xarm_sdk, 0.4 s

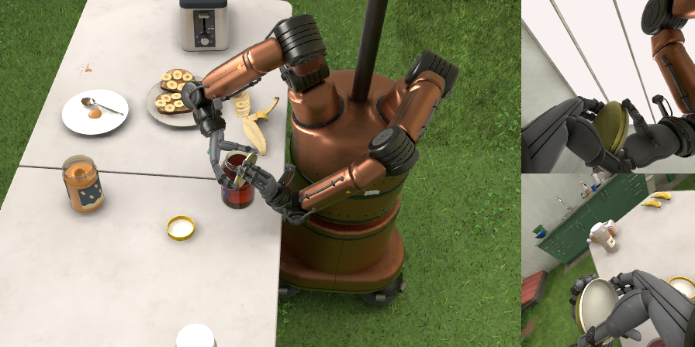R 386 -308 238, 37 89 -25, 75 -45 -48, 81, tips 11 -12 103, 17 84 105, 3 85 105, -10 83 102. L 378 -313 240, -22 -89 41, -61 -20 -77, 81, tips 13 26 94, 18 -92 103, 3 -87 105, -11 -83 102. Camera 1420 -239 1399, -66 -2 -75, -6 100 3
right.set_servo_cartesian([385.7, -308.3, 238.0, -117.6, -57.0, 1.3])
right.set_gripper_position(850)
right.move_thumb(10.8, -11.5, 102.5)
right.move_index(17.2, 84.5, 104.6)
right.move_middle(3.0, 85.0, 105.1)
right.move_ring(-9.9, 83.0, 102.3)
left.set_servo_cartesian([377.6, -312.9, 239.7, -62.1, -29.9, 151.0])
left.set_gripper_position(850)
left.move_thumb(12.9, 25.7, 94.1)
left.move_index(17.5, -91.8, 102.7)
left.move_middle(3.5, -86.9, 104.6)
left.move_ring(-10.5, -83.4, 102.3)

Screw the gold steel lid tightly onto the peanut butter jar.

right.set_servo_cartesian([385.9, -307.5, 238.2, -117.6, -57.0, 1.4])
right.set_gripper_position(724)
right.move_thumb(12.6, -2.3, 104.6)
right.move_index(16.3, 78.7, 106.4)
right.move_middle(3.4, 79.5, 105.9)
right.move_ring(-10.1, 80.7, 102.3)
left.set_servo_cartesian([377.3, -313.5, 239.4, -62.1, -29.9, 150.9])
left.set_gripper_position(813)
left.move_thumb(12.4, 13.8, 100.3)
left.move_index(17.7, -81.1, 106.4)
left.move_middle(3.5, -78.1, 105.1)
left.move_ring(-10.6, -78.6, 102.2)
